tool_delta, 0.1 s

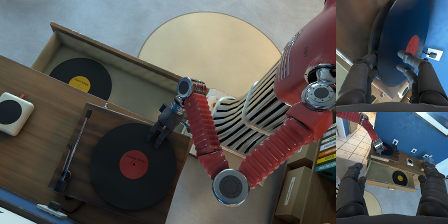R 263 656 783, -48 42 -77, -85 -43 30, 126, tips 18 -74 147, 18 74 147, -18 74 147, -18 -74 147. L 70 1026 280, -43 74 -52, -47 -67 -57, 23, tips 18 19 147, 18 -19 147, -18 -19 147, -18 19 147. Camera 1927, 10 93 35, 99 -11 0

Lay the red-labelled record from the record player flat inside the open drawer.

R500500500 L500500501500500500499t500500500i500500500m500500500r500500499
